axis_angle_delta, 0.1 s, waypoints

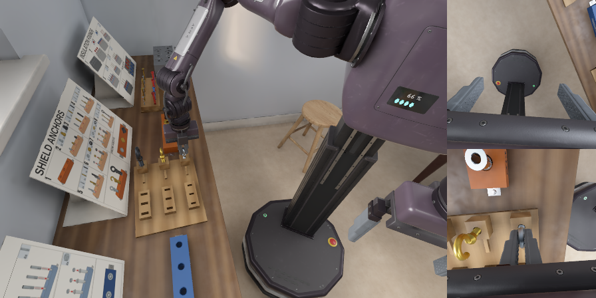R 116 -553 80, 0 0 -100, -61 79 0, 7. L 375 -19 385, 0 0 -100, 0 -100 0, 110. Base. Camera 593 -226 730, -63 -22 -75, -39 92 5

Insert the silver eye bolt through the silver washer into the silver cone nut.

right position: -0.1 0.0 3.5; rotation: -0.49 0.26 0.83 0.8; gripper: 0.0
left position: 0.0 0.0 -0.1; rotation: -0.72 -0.70 0.02 0.1
base: 0.0 0.0 0.0
